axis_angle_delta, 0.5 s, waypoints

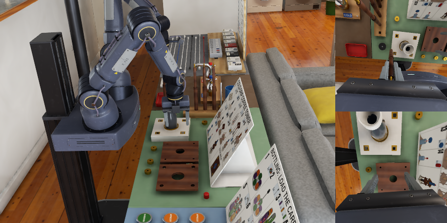R 353 -58 134, 0 11 -99, 100 6 0, 75. L 287 175 272, 0 1 -100, -1 -100 -1, 12. Base. Camera 474 -1479 933, -10 88 -46, 99 7 -7

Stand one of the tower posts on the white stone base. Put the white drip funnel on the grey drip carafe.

right position: 4.0 -11.9 -3.7; rotation: -0.84 0.00 -0.54 5.1
left position: -4.3 -10.6 -0.5; rotation: -0.14 0.03 -0.99 0.8; gripper: 0.0
base: 0.0 0.0 0.0
